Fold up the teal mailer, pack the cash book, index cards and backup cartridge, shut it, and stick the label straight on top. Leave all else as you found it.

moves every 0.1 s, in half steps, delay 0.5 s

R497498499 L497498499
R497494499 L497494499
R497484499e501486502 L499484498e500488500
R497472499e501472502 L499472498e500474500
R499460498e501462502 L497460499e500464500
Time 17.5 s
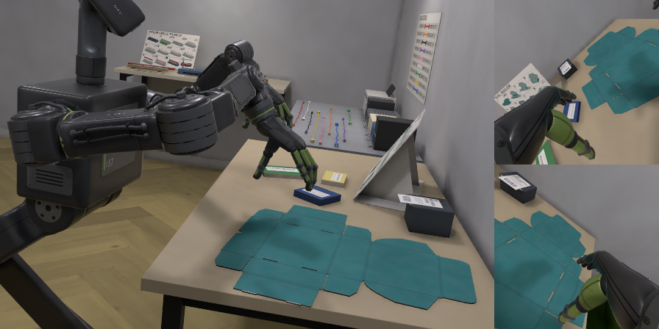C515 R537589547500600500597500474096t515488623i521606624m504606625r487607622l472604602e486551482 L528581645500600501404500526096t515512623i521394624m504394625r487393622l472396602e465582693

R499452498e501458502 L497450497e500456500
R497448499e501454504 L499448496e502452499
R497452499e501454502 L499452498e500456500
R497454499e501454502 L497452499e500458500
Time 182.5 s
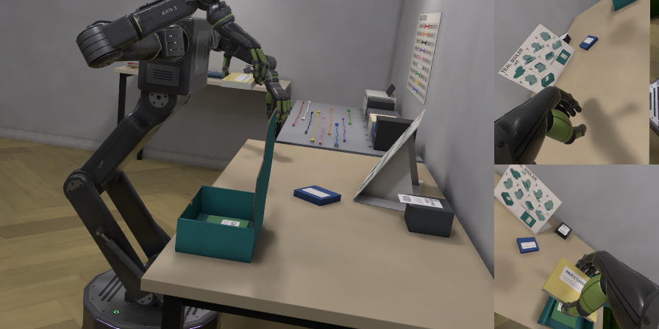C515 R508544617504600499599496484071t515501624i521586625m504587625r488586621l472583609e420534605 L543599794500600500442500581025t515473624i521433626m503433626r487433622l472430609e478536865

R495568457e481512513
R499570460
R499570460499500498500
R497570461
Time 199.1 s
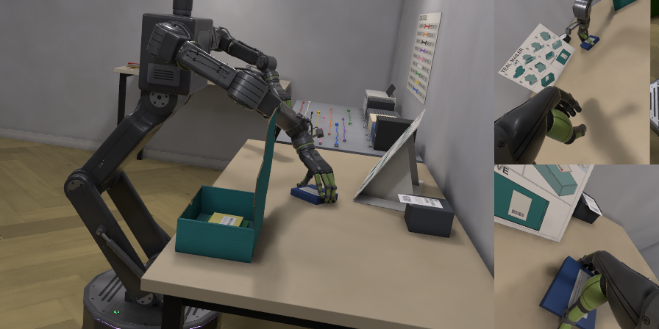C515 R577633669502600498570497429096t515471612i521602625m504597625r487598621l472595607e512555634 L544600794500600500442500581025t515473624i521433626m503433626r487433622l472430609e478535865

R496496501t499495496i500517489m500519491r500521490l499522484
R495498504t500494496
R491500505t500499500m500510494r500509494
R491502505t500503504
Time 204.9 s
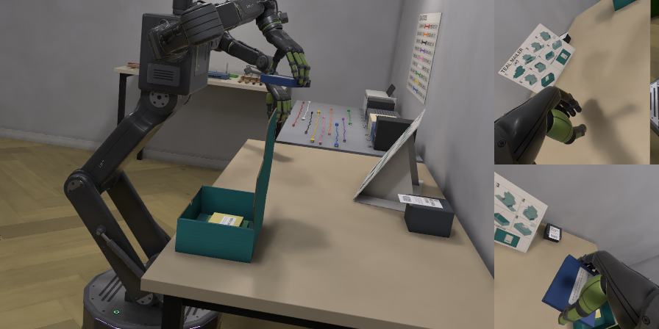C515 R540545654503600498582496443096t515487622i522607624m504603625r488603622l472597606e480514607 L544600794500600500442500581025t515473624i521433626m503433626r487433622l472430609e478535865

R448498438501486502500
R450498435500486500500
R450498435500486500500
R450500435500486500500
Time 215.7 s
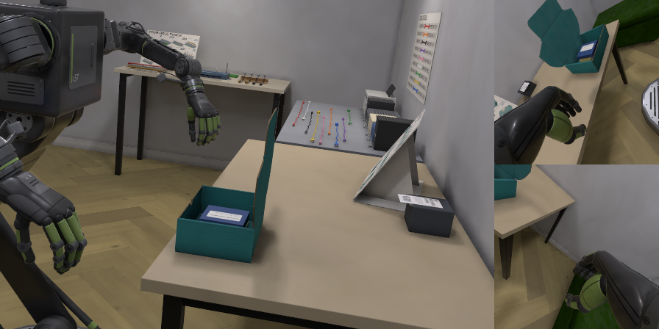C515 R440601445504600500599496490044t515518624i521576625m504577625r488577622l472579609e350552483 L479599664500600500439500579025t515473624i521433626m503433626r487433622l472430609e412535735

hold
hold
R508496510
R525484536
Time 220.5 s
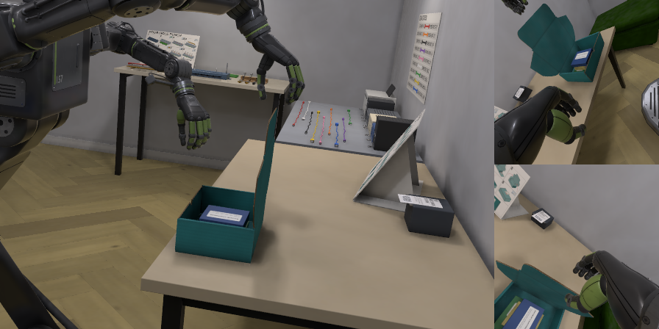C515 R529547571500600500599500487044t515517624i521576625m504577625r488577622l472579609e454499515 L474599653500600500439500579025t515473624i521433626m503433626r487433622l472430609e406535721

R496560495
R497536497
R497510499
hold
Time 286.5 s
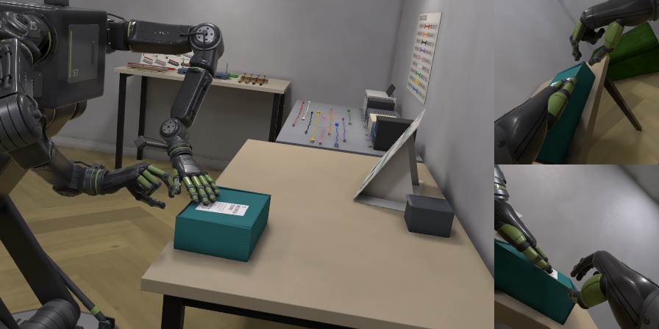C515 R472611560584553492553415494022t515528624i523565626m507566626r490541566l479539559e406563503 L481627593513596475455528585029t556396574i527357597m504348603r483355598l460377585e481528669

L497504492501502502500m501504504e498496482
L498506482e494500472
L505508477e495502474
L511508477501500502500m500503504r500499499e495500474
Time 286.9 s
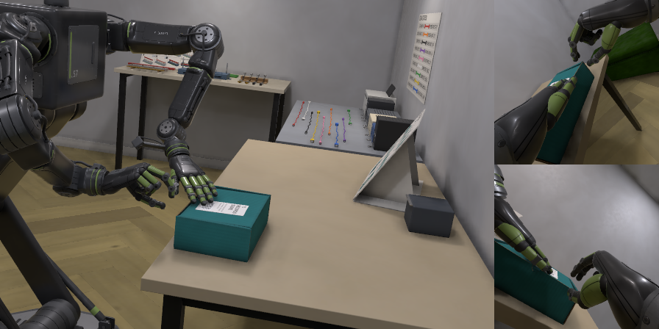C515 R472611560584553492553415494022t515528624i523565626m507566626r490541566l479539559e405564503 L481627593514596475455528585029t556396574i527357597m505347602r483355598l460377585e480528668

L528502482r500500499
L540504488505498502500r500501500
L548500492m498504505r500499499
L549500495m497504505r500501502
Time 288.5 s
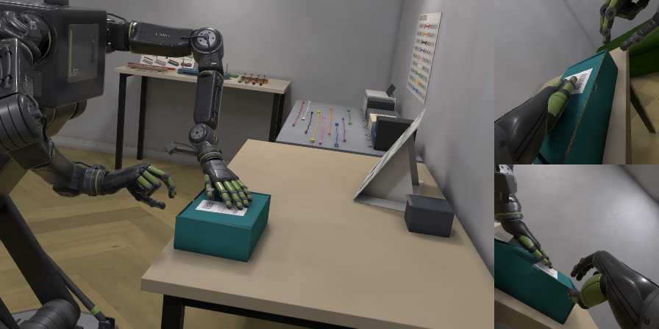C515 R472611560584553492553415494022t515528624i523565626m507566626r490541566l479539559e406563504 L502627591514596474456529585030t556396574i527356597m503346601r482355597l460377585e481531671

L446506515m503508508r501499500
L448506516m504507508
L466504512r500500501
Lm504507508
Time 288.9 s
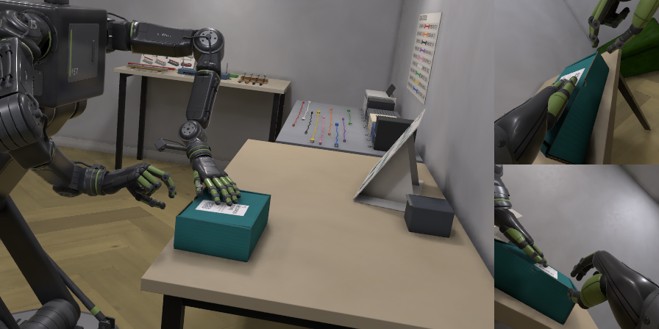C515 R472611560584553492553415494022t515528624i523565626m507566626r490541566l479539559e406563504 L494627595514596475455529584030t556396574i527357597m501346601r481356597l460377585e481532677

L493504505m504508508
hold
L493498505m504508509
L496470506e497448473
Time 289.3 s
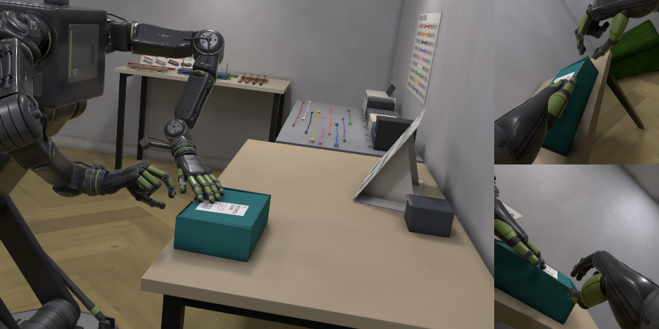C515 R472611560584553492553415494022t515528624i523565626m507566626r490541566l479539559e406563504 L484627598514596475455529584029t556396574i527357597m503347601r482355597l460377585e481533679

L500442513e493408468
L515440537504502501500m501500501e492420520
L529454564504504501500m498494494e492454575
L536468585505506502500e489478606
L540472590503506503500m498497496e482488610
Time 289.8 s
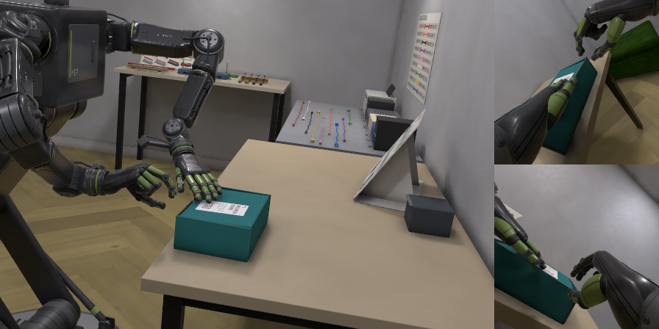C515 R472611560584553492553415494022t515528624i523565626m507566626r490541566l479539559e406563504 L483626598513596475454528584029t556396574i527357597m505349604r482355598l460377585e481532679

R499498503 L539478588503506501500m499496495e475494609
L539478586504506501500m499496495e468496602
L537478587505504502500
L538478589505504502500
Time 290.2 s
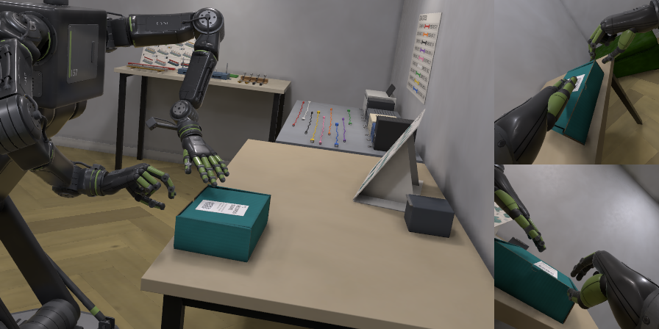C515 R472611559584553492553415494022t515528624i523565626m507566626r490541566l479539559e406563504 L487615607512597477456526586028t556396574i527357597m506350607r482355598l460377585e480518683

L538478589503506501500
L537480580503506501500
L522488551
L506494517
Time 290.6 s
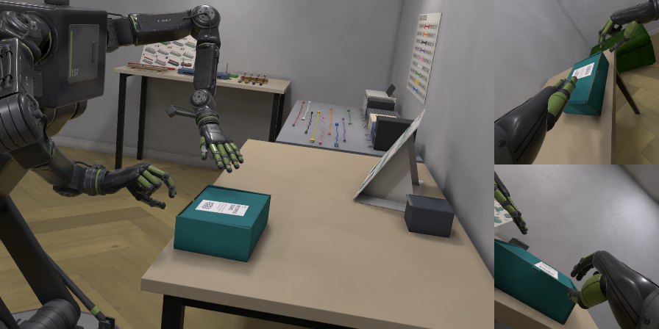C515 R472611560584553492553415494022t515528624i523565626m507566626r490541566l479539559e406563504 L496610626510597479460523589028t556396574i527357597m504350607r482355598l460377585e475516707

hold
hold
hold
hold
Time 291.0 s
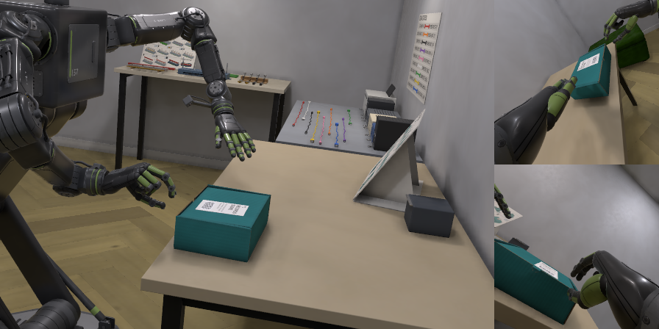C515 R472611560584553492553415495022t515528624i523565626m507566626r490541566l479539559e406563504 L503606644508598480463521591028t556396574i527357597m504350607r482355598l460377585e465518726

hold
hold
hold
hold
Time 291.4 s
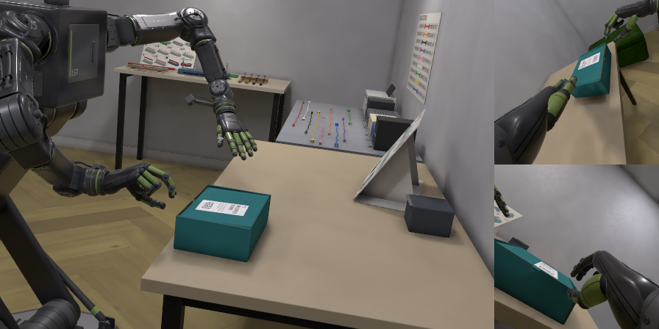C515 R472611560584553492553415494022t515528624i523565626m507566626r490541566l479539559e406563504 L504606645508598481463521591028t556396574i527357597m504350607r482355598l460377585e463519728

hold
hold
hold
hold
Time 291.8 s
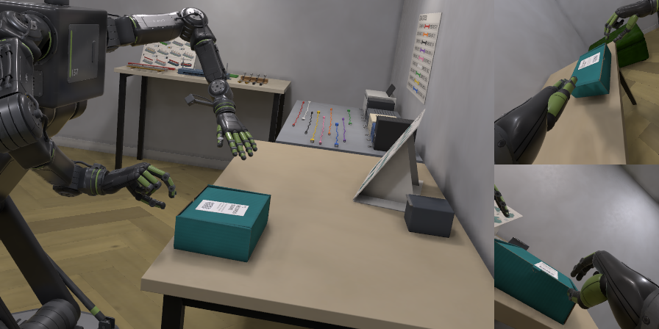C515 R472611560584553492553415495022t515528624i523565626m507566626r490541566l479539559e406563504 L504606645508598481463521591028t556396574i527357597m504350607r482355598l460377585e463519728

hold
hold
hold
hold
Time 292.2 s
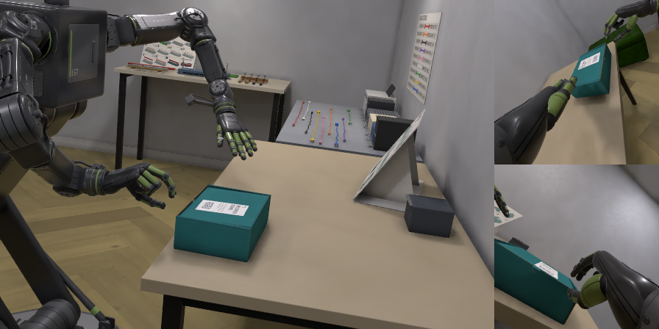C515 R472611560584553492553415494022t515528624i523565626m507566626r490541566l479539559e406563504 L504606645508598481463521591028t556396574i527357597m504350607r482355598l460377585e463519728

done
